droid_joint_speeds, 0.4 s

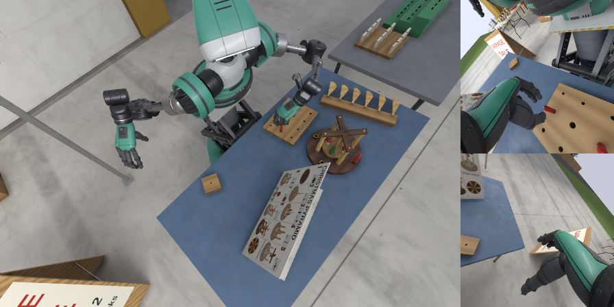R joints -52 30 130 137 -87 110 -155, 111 -508 1075, 0 0 -100, 67 -74 0, 96, tips 15 -12 123, 21 106 124, 4 106 125, -13 107 122, -28 104 102. L joints 66 51 -55 124 103 -82 -49, 347 71 874, -1 0 -100, 43 90 0, 28, tips 14 -25 124, 23 -68 125, 7 -69 126, -10 -40 66, -21 -39 60. Torso joints 180. Base. Camera 686 -471 1744, -41 24 -88, 70 70 -13

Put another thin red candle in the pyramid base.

[0.00, 0.00, 0.00, 0.00, 0.00, 0.00, 0.00, 0.00, 0.000, 0.000, 0.000, 0.000, 0.000, 0.000, 0.000, 0.000, 0.000, 0.000, 0.000, 0.000, 0.000, 0.000, 0.000, -0.04, 0.01, -0.02, -0.01, -0.04, 0.03, -0.03, 0.75, 0.002, -0.008, 0.000, 0.000, 0.005, 0.000, 0.000, 0.010, 0.000, 0.000, 0.000, 0.000, 0.000, 0.000, 0.000, 0.000, 0.000, 0.000, 0.000]
